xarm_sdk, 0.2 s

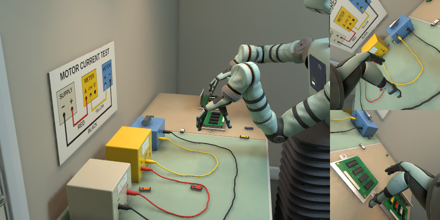R 442 -221 126, 0 0 -100, 100 0 0, 81, tips 13 -10 103, 18 89 104, 3 90 105. L 504 224 153, -7 0 -100, -100 0 7, 81, tips 13 10 103, 18 -89 104, 3 -90 105. Base. Camera 594 1350 638, 6 -93 -36, -100 -7 0
right.set_servo_cartesian([442.2, -220.7, 125.9, 180.0, 0.1, 89.9])
right.set_gripper_position(850)
right.move_thumb(12.6, -10.3, 103.3)
right.move_index(17.8, 89.0, 104.3)
right.move_middle(3.4, 89.6, 105.3)
left.set_servo_cartesian([504.4, 224.0, 152.6, 176.3, -0.1, -90.0])
left.set_gripper_position(850)
left.move_thumb(12.7, 10.3, 103.3)
left.move_index(17.8, -89.0, 104.3)
left.move_middle(3.5, -89.5, 105.2)
base.move(0.0, 0.0, 0.0)

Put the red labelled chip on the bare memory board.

right.set_servo_cartesian([443.1, -220.7, 124.8, 180.1, 0.1, 89.9])
left.set_servo_cartesian([505.6, 224.1, 151.0, 176.2, -0.1, -90.0])
left.move_middle(3.5, -87.5, 105.3)
base.move(0.1, 0.0, 0.0)
